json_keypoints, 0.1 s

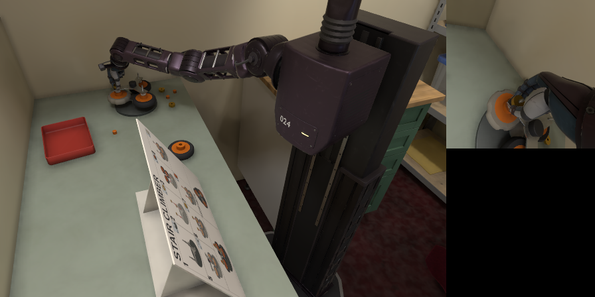R 268 -755 102, 0 1 -100, -1 -100 -1, 18, tips 15 25 104, 20 55 105, 5 56 105, -8 34 52, -17 33 47. Base. Camera 629 371 746, -47 -60 -65, -80 61 2
{"arm": {"points": [267.8, -756.3, 222.1, 268.4, -736.2, 102.3, 268.0, -774.4, 102.0], "thumb": [15.4, 24.8, 104.1], "index": [19.9, 55.3, 104.7], "middle": [5.4, 55.8, 104.7], "ring": [-8.2, 33.9, 51.9], "little": [-17.3, 32.9, 47.0]}, "base": [0.0, 0.0, 0.000]}

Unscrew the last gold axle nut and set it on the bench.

{"arm": {"points": [267.1, -757.4, 223.3, 261.5, -746.2, 103.4, 272.4, -766.3, 103.2], "thumb": [13.5, 42.8, 98.1], "index": [18.9, 47.3, 102.7], "middle": [4.4, 46.8, 101.7], "ring": [-8.2, 34.0, 50.4], "little": [-17.4, 32.9, 45.7]}, "base": [0.1, 0.0, 0.000]}
